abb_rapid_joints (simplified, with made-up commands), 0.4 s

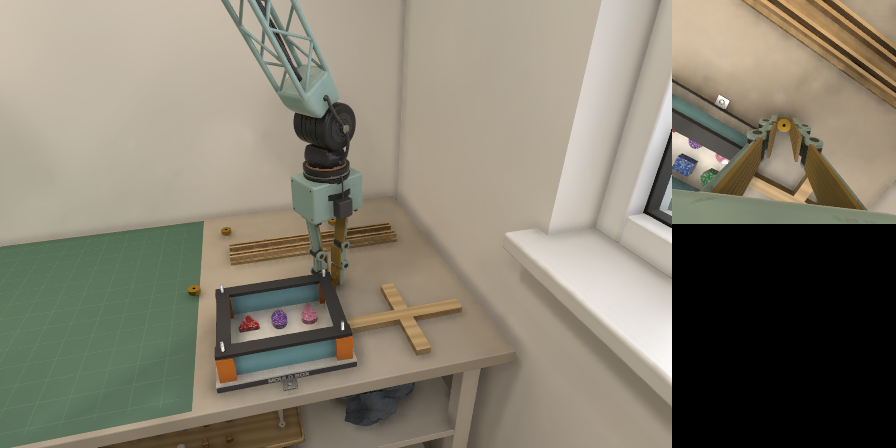R joints 2 53 97 1 30 -81, 850 -30 830, 0 0 -100, 98 -21 0, 25. Torso joints 167. Base. Camera 263 -578 1404, 65 58 -48, 66 -75 -3
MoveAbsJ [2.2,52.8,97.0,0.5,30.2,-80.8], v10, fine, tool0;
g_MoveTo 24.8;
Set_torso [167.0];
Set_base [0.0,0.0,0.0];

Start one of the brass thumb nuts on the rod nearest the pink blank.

MoveAbsJ [2.2,51.0,97.0,0.1,32.0,-81.0], v80, fine, tool0;
g_MoveTo 0.4;
Set_base [0.1,0.0,0.0];
